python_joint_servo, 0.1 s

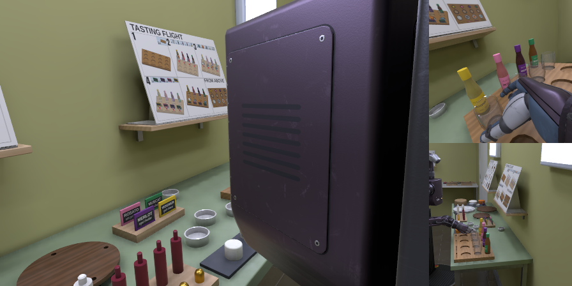R joints 4 55 -6 105 53 -33 72, 536 -295 923, 48 70 -53, 83 -56 1, 50, tips 13 -6 104, 13 76 106, 5 37 55, -9 35 49, -19 35 44. Torso joints 655. Base. Camera -114 217 1178, 87 -47 -18, -48 -87 -4
arm.servo_j([0.065, 0.962, -0.099, 1.835, 0.918, -0.570, 1.262])
arm.gripper.move(0.050)
arm.move_thumb(0.013, -0.006, 0.104)
arm.move_index(0.013, 0.076, 0.106)
arm.move_middle(0.005, 0.037, 0.055)
arm.move_ring(-0.009, 0.035, 0.049)
arm.move_little(-0.019, 0.035, 0.044)
torso.move(0.655)
base.move(0.000, 0.000, 0.000)

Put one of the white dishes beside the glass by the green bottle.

arm.servo_j([-0.033, 1.068, -0.019, 1.867, 1.023, -0.528, 1.253])
arm.gripper.move(0.052)
arm.move_thumb(0.012, -0.004, 0.104)
arm.move_index(0.013, 0.082, 0.106)
arm.move_middle(0.005, 0.036, 0.061)
arm.move_ring(-0.009, 0.034, 0.054)
arm.move_little(-0.018, 0.033, 0.048)
